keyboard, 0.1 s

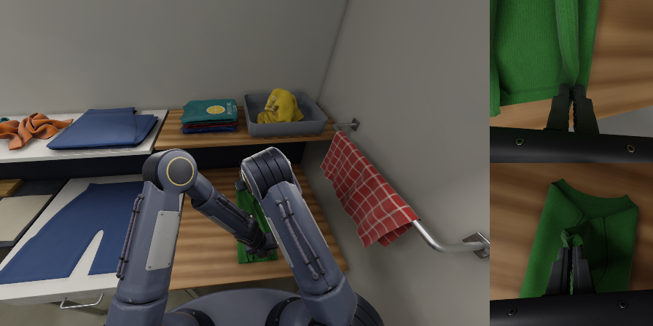R 7 710 566, -5 89 45, 92 -13 37, 3. L 97 748 269, 41 91 4, 91 -41 7, 5. Base. Head -5 43. Camera 1552, 0 69 72, 100 0 0

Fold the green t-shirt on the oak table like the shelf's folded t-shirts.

R> a5 f11 q2 x2 L> a2 f5 s1 l1 z2
